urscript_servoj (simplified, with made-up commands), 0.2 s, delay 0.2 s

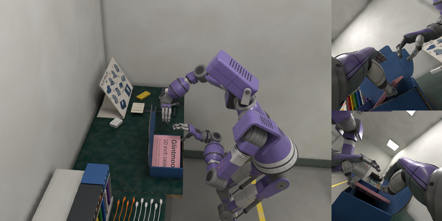R joints -58 131 46 74 28 80 49, 493 -146 945, -4 83 -56, -3 56 83, 21, tips 15 29 124, 21 65 125, 4 65 125, -12 65 122. L joints 56 11 -89 111 -78 -93 79, 428 -72 918, 92 4 -39, -39 -2 -92, 96, tips 16 9 122, 21 -106 124, 4 -106 125, -12 -107 122. Torso joints 392. Base. Camera 452 1322 2065, 3 -82 -58, -100 -7 4
right: servoj([-1.0186, 2.2901, 0.8115, 1.2947, 0.4943, 1.3900, 0.8580])
right: rq_move(199)
right: set_thumb([0.015, 0.029, 0.124])
right: set_index([0.021, 0.065, 0.125])
right: set_middle([0.004, 0.065, 0.125])
right: set_ring([-0.012, 0.065, 0.122])
left: servoj([0.9696, 0.1851, -1.5474, 1.9333, -1.3613, -1.6293, 1.3847])
left: rq_move(0)
left: set_thumb([0.016, 0.009, 0.122])
left: set_index([0.021, -0.106, 0.124])
left: set_middle([0.004, -0.106, 0.125])
left: set_ring([-0.012, -0.107, 0.122])
set_torso([0.392])
set_base([0.000, 0.000, 0.0000])

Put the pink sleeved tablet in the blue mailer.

right: servoj([-1.0224, 2.2945, 0.8122, 1.2854, 0.4956, 1.3964, 0.8602])
left: servoj([0.9441, 0.1126, -1.3462, 1.9934, -0.8932, -1.6335, 1.2035])
left: set_thumb([0.014, 0.008, 0.123])
left: set_middle([0.004, -0.107, 0.125])
left: set_ring([-0.012, -0.106, 0.121])
